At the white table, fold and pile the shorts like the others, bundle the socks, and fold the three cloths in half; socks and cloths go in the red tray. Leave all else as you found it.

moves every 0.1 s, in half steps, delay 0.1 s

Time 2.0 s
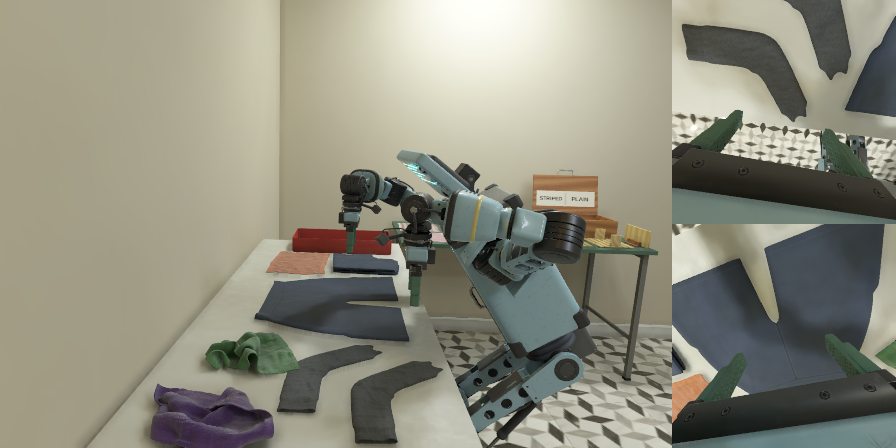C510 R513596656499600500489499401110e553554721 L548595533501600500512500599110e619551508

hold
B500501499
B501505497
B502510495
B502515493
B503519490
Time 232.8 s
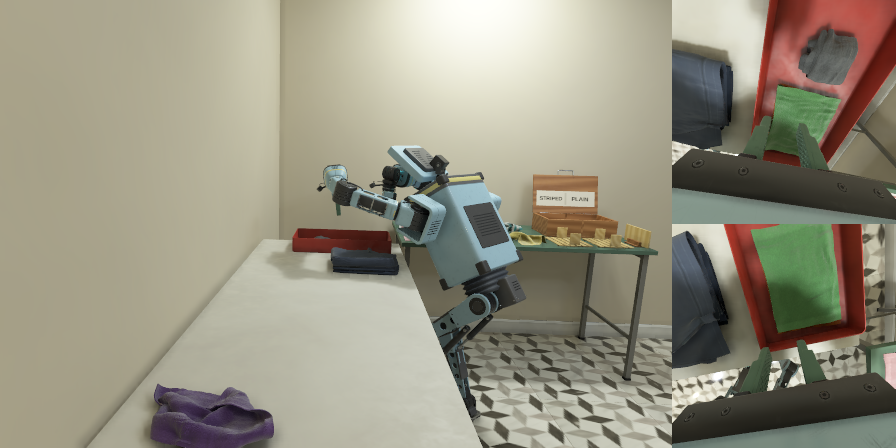C510 R559601856486599501502500600036e618563912 L503600857514599500501500600036e508564785

B491517507
B490520509
B489522510
B487524510
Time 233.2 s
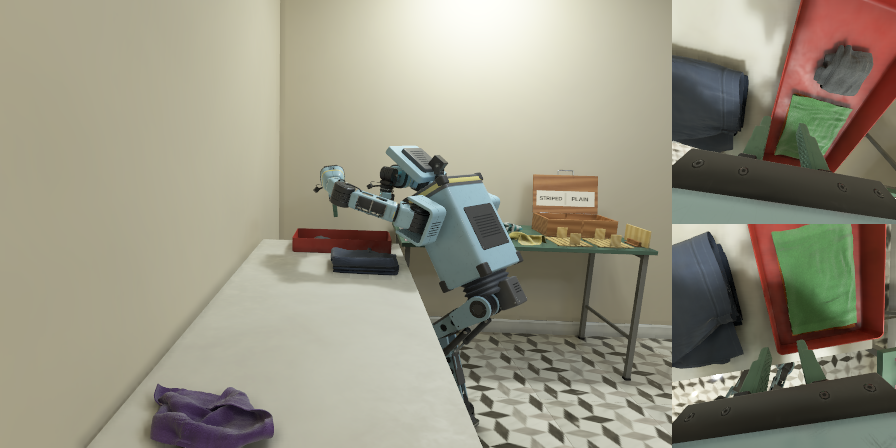C510 R555601846486599500500500600036e613563903 L499600845514599500499500600036e505564774

B486526511
B485529512
B484531513
B483532514
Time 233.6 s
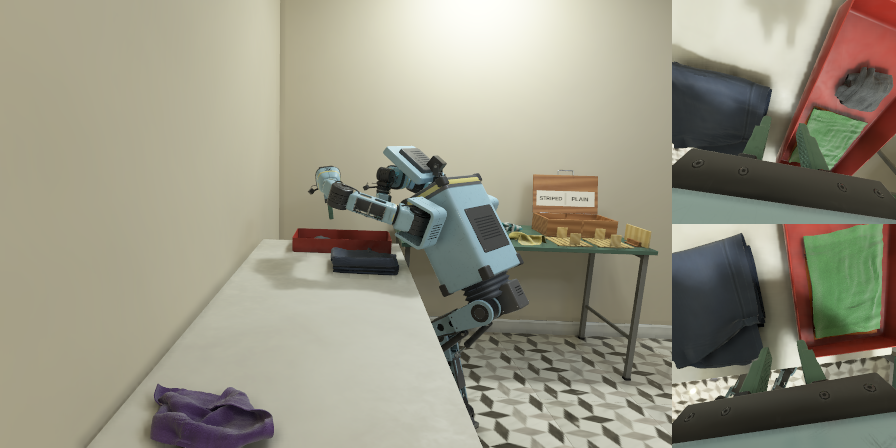C510 R549601830486599500496500600036e605563890 L493600827514599500496500600036e502564757

B482534514
B482535515
B481536515
B481537516
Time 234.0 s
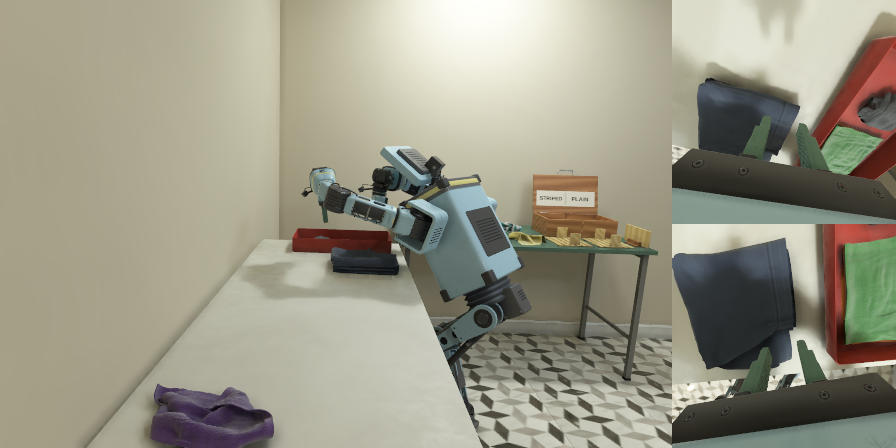C510 R543601809486599499492500600036e596563872 L487600804514599501491500600036e499564735

B480538516
B480538517
B479539517
B479539517
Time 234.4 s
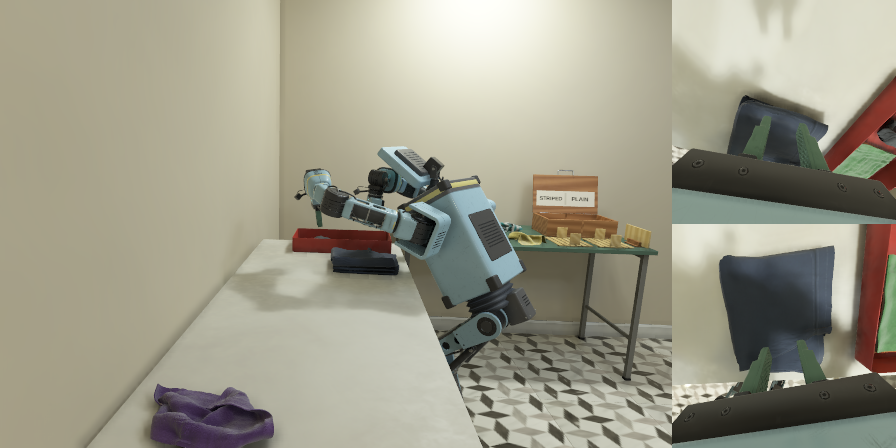C510 R537601786486599499487500599036e587563852 L481600778513599502486500599036e497564710

B479539516
B479539517
B480539517
B480538516
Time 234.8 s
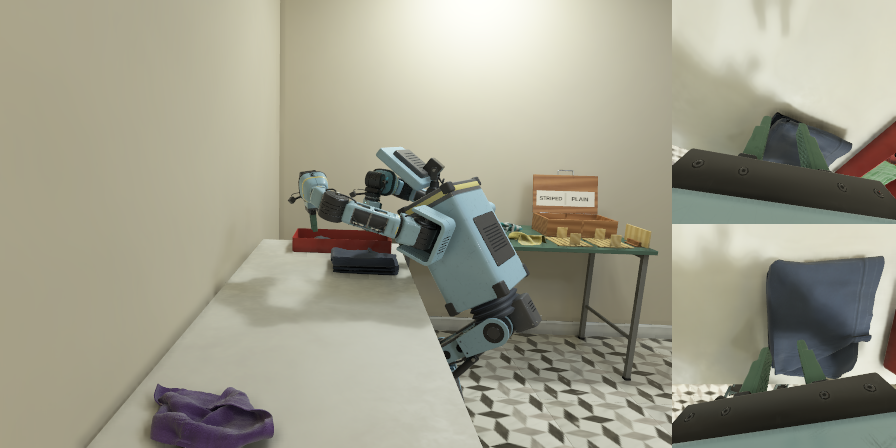C510 R532601762487599498482500598036e579563830 L477600751513599502481500598036e496564683

B480537515
B481537516
B482535515
B482534515
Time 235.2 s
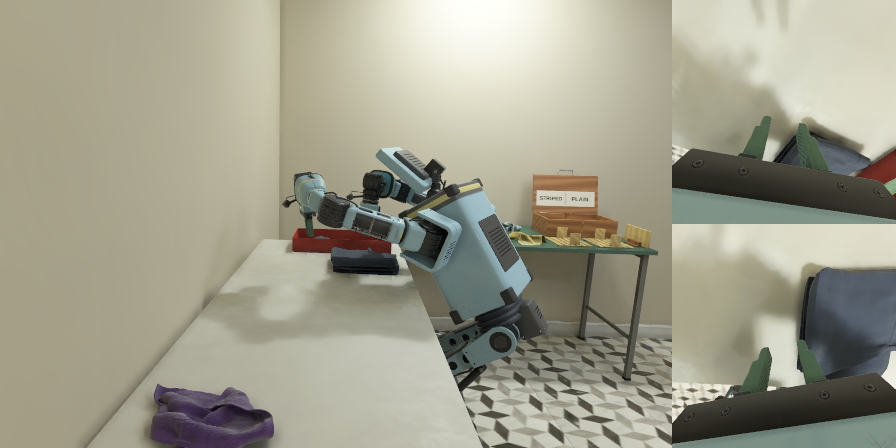C510 R528600738487599497477499597036e572563809 L474600725513599503476500597036e497564658

B483532514
B484531513
B485530512
B486527511
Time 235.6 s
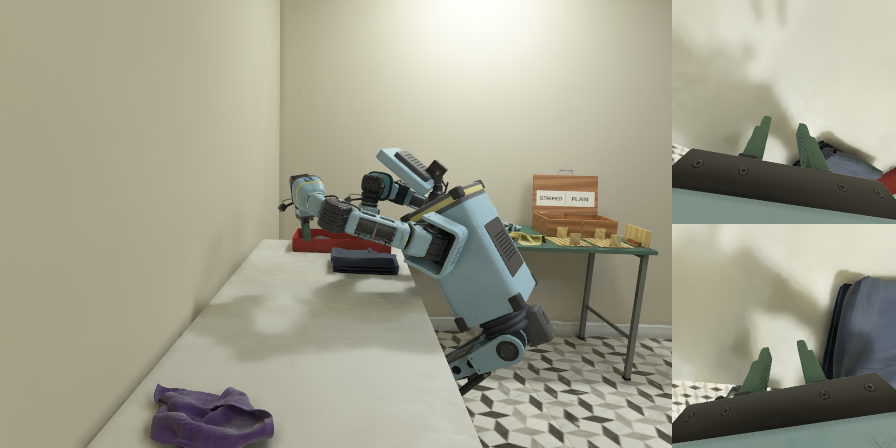C510 R526601718487599497473499596036e567563790 L472600703513599504472500596036e498564636

B487525511
B488523510
B489521509
B490518508
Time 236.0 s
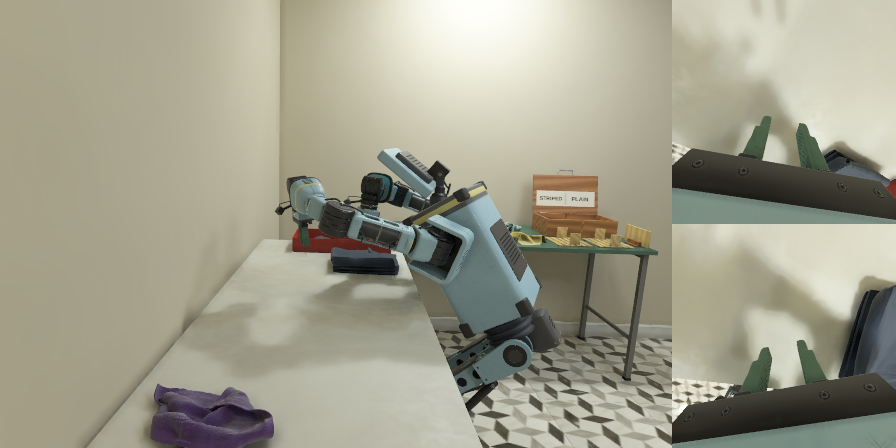C510 R525601703487599496470499595036e563563775 L472600686513599504469500595036e499564619

B492515507
B493513505
B495511504
B496508503
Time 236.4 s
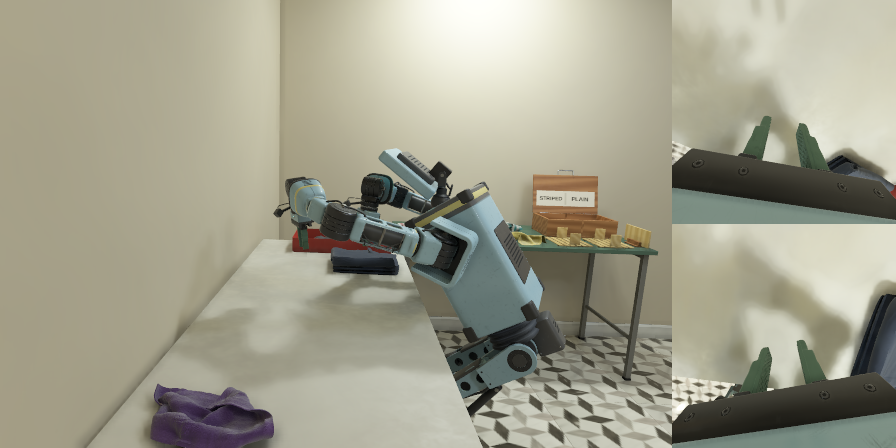C510 R525601694487599496468500595036e561563766 L472600675513599504467500595036e501564609

B498505502
hold
B499501501
B499503502
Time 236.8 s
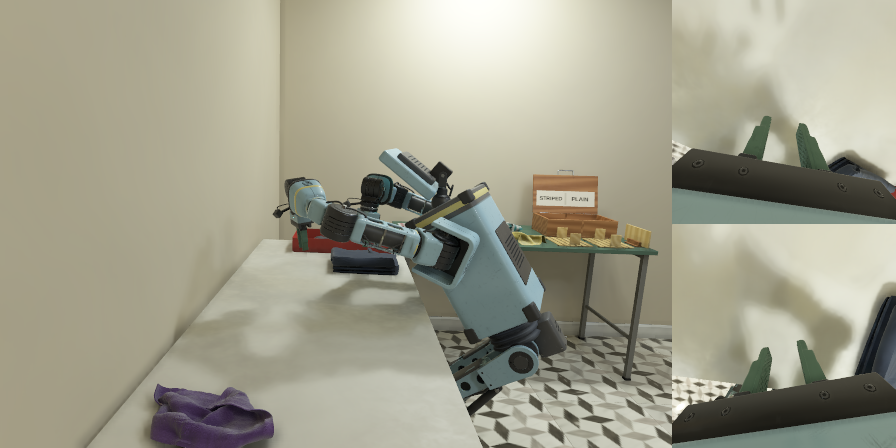C510 R524601691487599496467499595036e560563763 L471600672513599504467500594036e501564605

B499506502
B499508503
B499511504
B499513505
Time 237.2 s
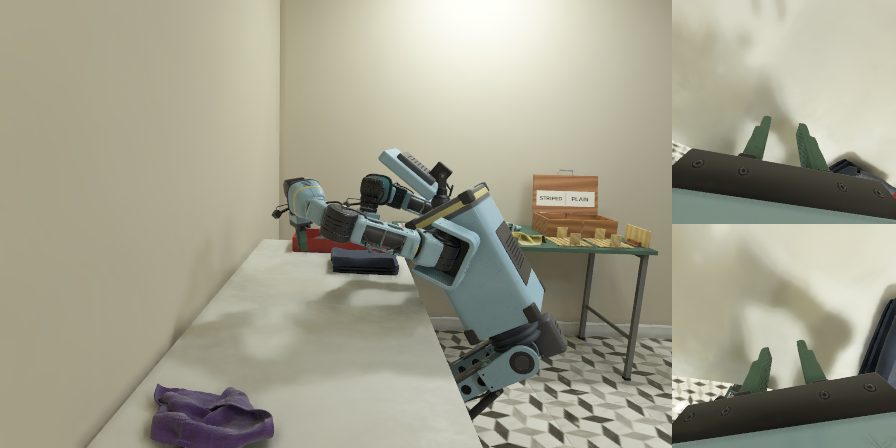C510 R524601688487599496467500594036e559563760 L471601669513599504466500594036e501564603

B498516506
R499500498 B498518507
B498520507
B498522508
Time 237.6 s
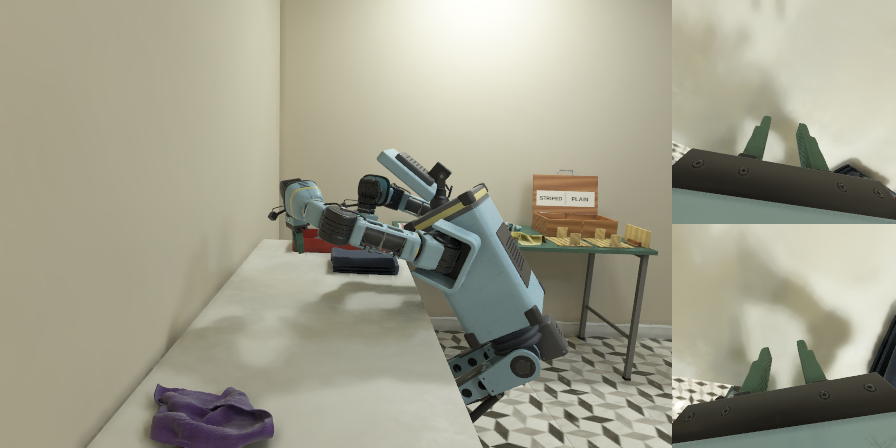C510 R521601679487599496465500594036e555563753 L468600659513599505464500593036e500564594

B497524509
B497526510
B497529510
B496530511
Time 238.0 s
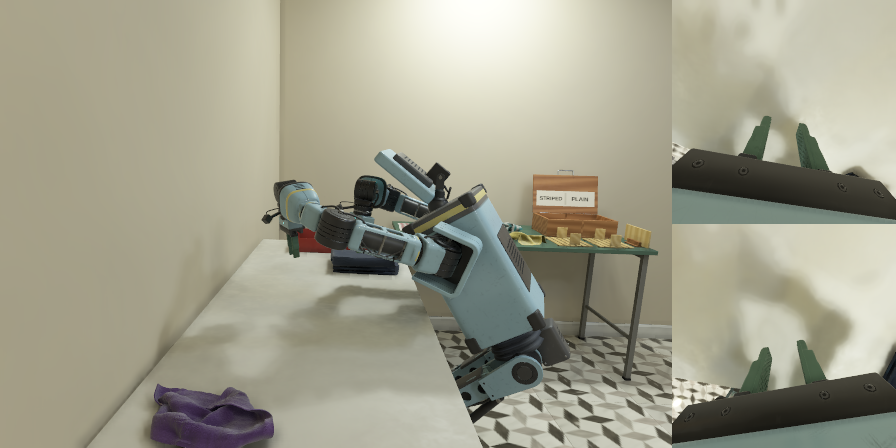C510 R517601666487599495462500593036e550563741 L465600644513599505462500592036e499564581

B496531512
B496533512
B496535513
B496536513
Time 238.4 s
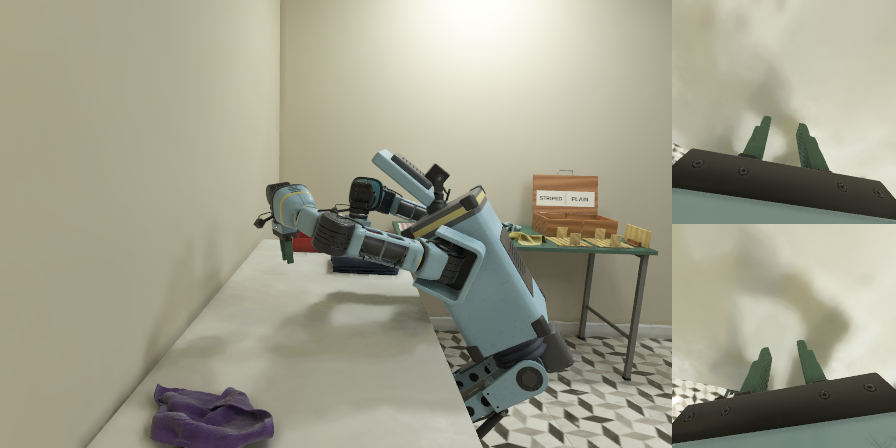C510 R513601648487599495459500591036e543563725 L462600625512599505458500591036e497564563

B496536514
B495537514
B495538514
B495539514
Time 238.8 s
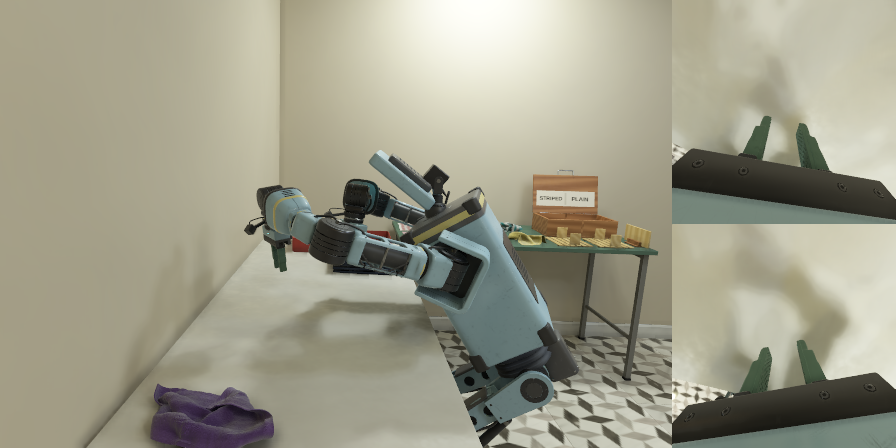C510 R508601628488599494455500589036e535563706 L458600602512599506455500589036e497564542

B496539514
B496540515
B495540515
B495539515
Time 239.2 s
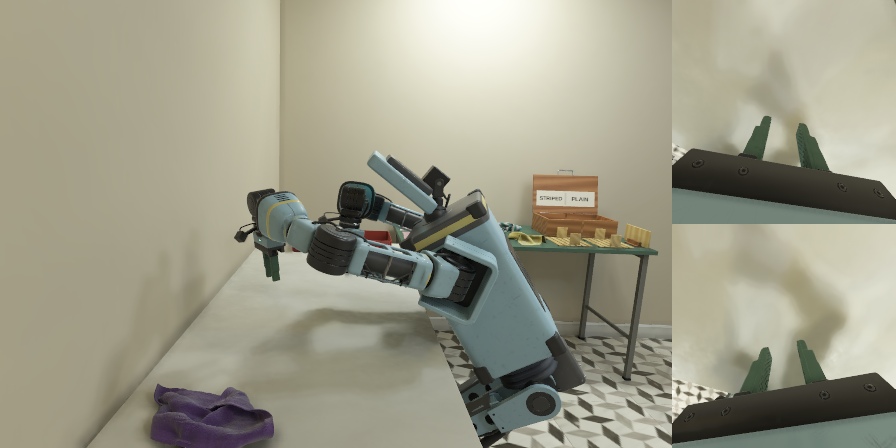C510 R505601606488599494451500587036e528563685 L456601578512599507451500587036e497564520

B495539515
B495539514
B496538514
B496537514
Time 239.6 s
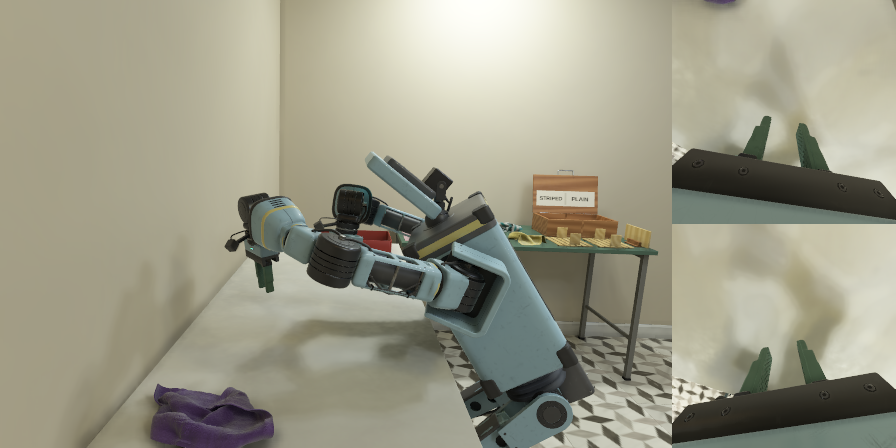C510 R502601584488599493447500585036e522563664 L455600554512599507447500585036e498564498

B495537514
B495536513
B496535513
B496534513
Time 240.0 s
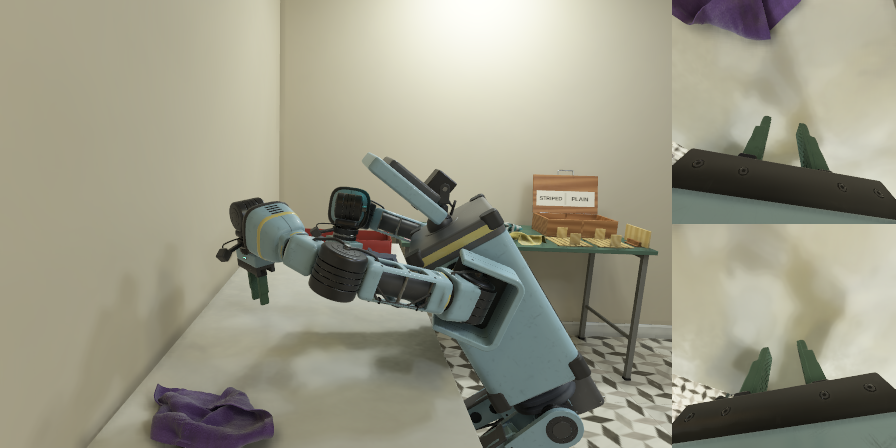C510 R501601563488599493444499583036e517563644 L455600532511599508443500582036e501564477

B496533512
B497531511
B497529511
B497527510
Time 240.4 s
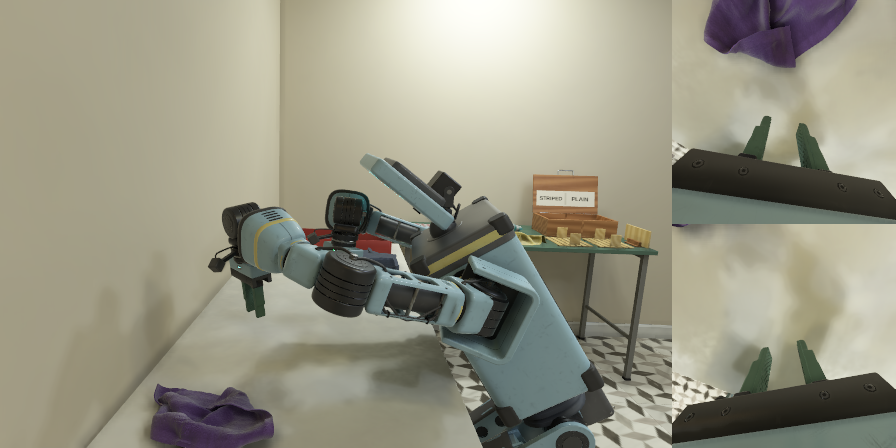C510 R500601546489599492441499581036e514563627 L455600512511599508440500580036e503564459

B497525509
B497522508
B498520508
B498519507
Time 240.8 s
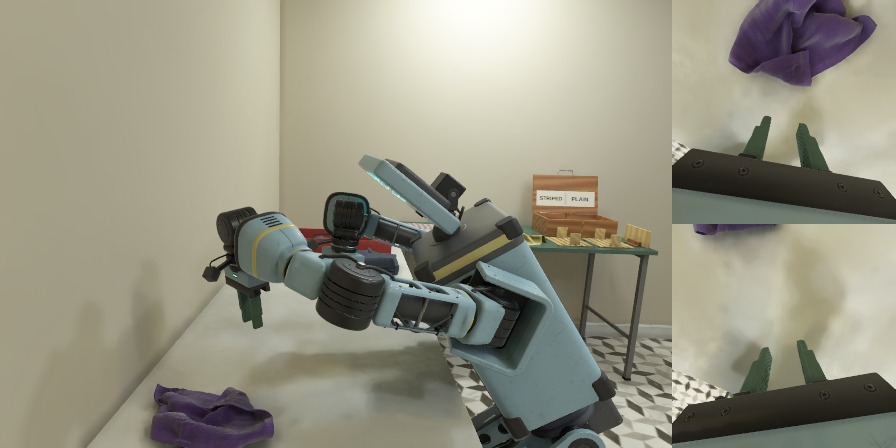C510 R500601532489599492439499579036e512563613 L456601497511599508438500579036e506564445

B498517506
B498514505
B499512505
B499509504
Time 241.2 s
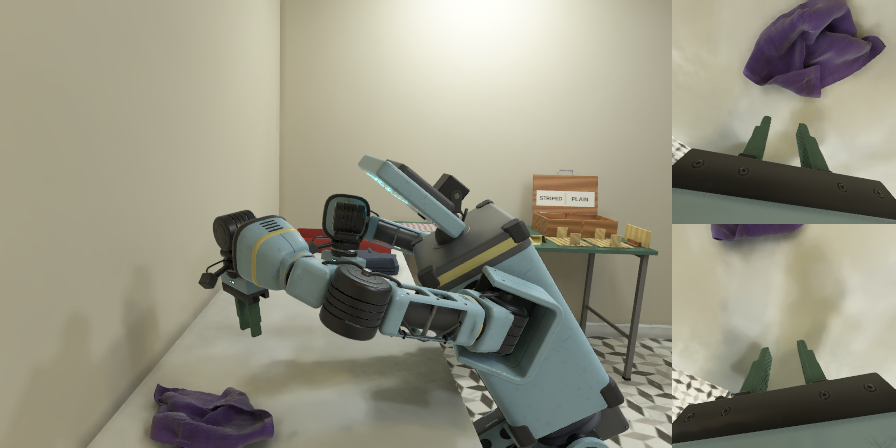C510 R500601523489599492437499578036e510563604 L457600488511599509437500578036e508564436

B499506502
B500504501
hold
hold
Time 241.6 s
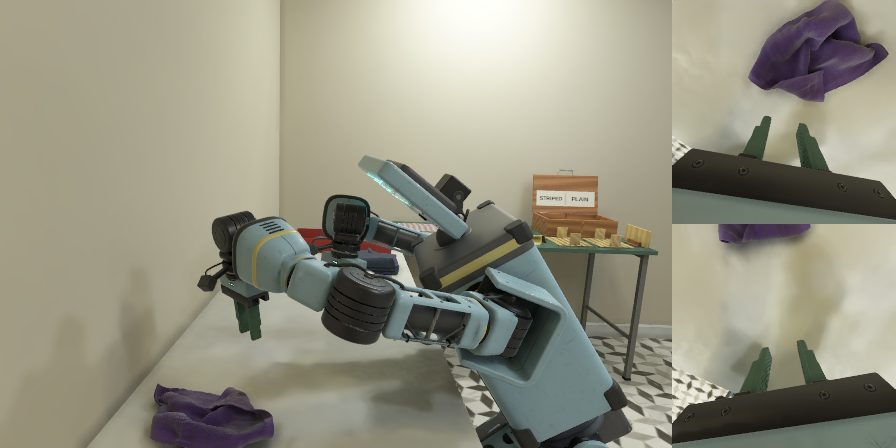C510 R501600520489599492437499577036e510563600 L457600484510599509436500577036e508564432

hold
hold
hold
hold
L484508504498508505500
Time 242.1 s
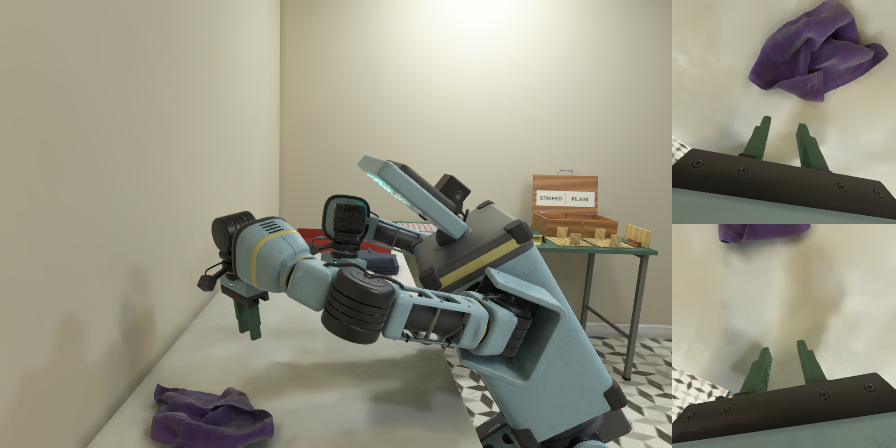C510 R500601520489599492437500577036e510563600 L457600484511599509436500577036e508564432

L468514508498514510500
L459518512497518511500
L455518512496520513507
L451522514495522516500
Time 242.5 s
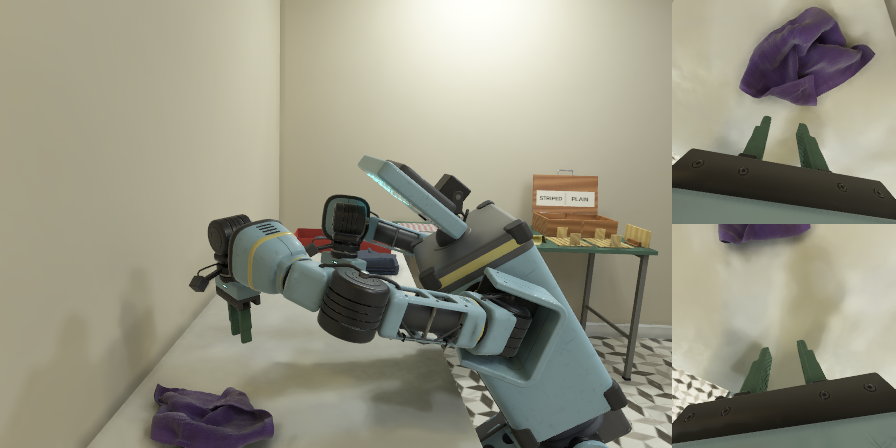C510 R500601520489599492437500577036e509563600 L451603486506600506444498583036e506565435

L446524514495524516500
L442524514496526518500
L437526517495528521507
L435528518495530521500
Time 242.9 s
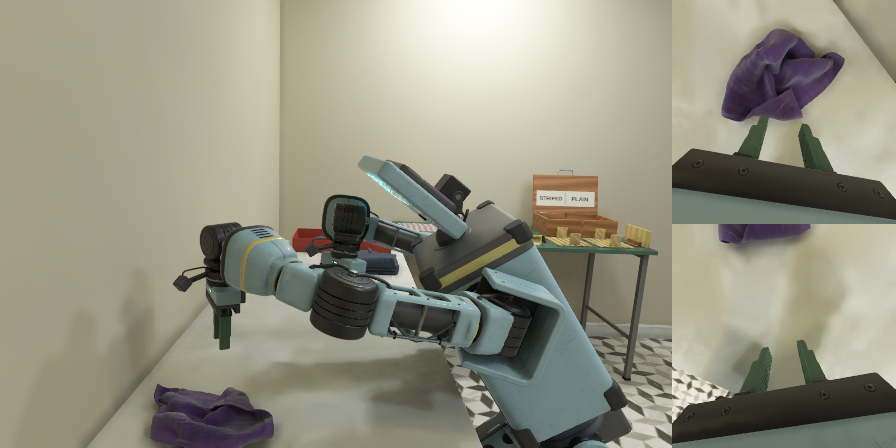C510 R500601520489599492437500577036e510563600 L440608489494600503460495591043e503567441

L433528519495530521500
L433528519495528521500
L436526520494528519510
L442524519494526519500
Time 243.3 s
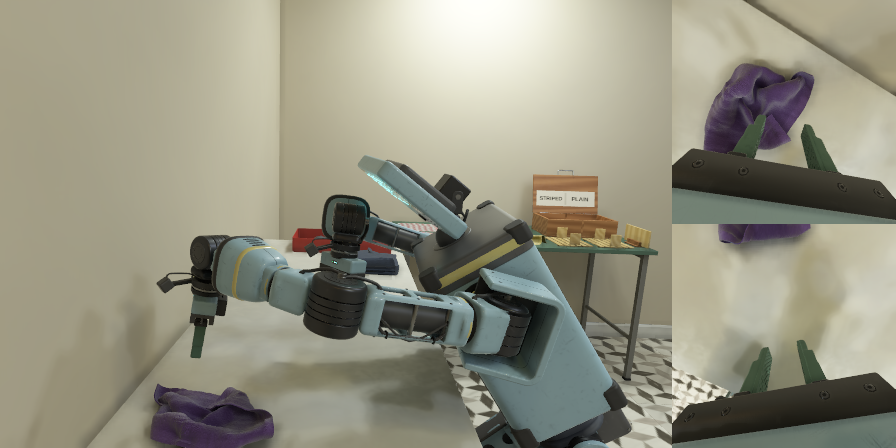C510 R500601520489599492437499577036e510563600 L425614493479598502482494598050e499571449

L446522517496524518500
L449520515495524516500
L454520515497522515500
L457516513498518514500
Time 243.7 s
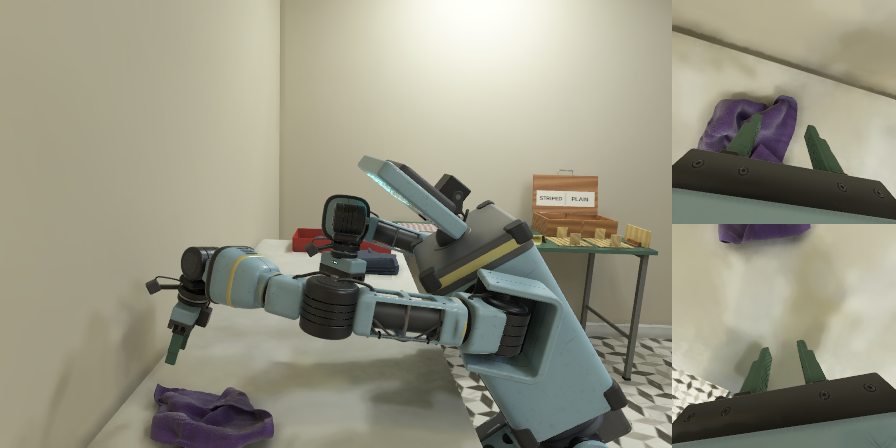C510 R500601520489599492437499577036e510563600 L413619497467594503502497600060e497575457

L463514512497516513500
L479508507
hold
hold
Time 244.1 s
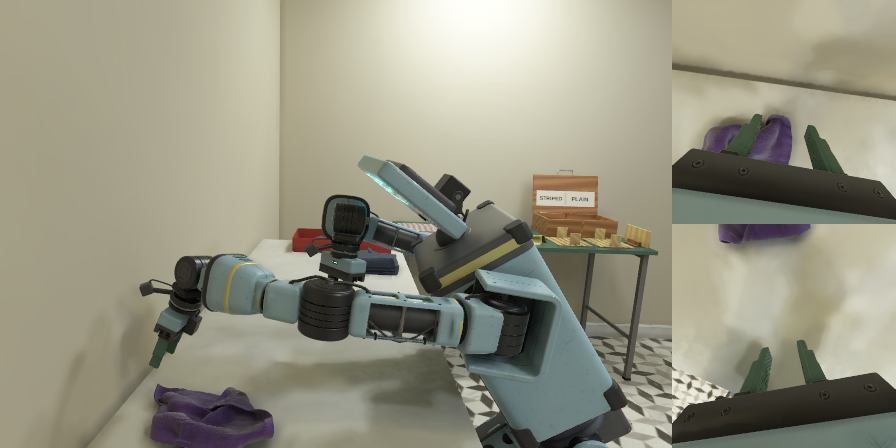C510 R500601520489599492437500577036e510563600 L405622499460591505513500599060e496578461

L500500500500500500500
L500500500
L498502501500500500494
L490516498501500502500
L479532499
